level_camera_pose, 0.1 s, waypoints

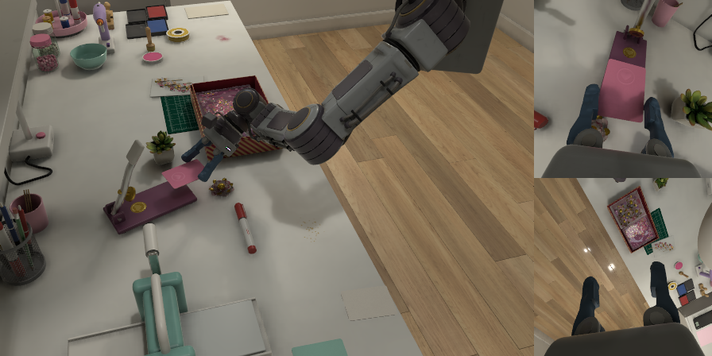R 52 286 1200, -15 98 -16, -99 -15 -3, 72. L -156 707 855, -67 59 -45, -56 -1 83, 62. Base. Camera 775, 0 66 76, 100 0 0
R513571550485598484401485497072 L461677464433559455444499583062 B500500500

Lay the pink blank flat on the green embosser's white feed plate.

R513572550 L464676456433559455444500583056
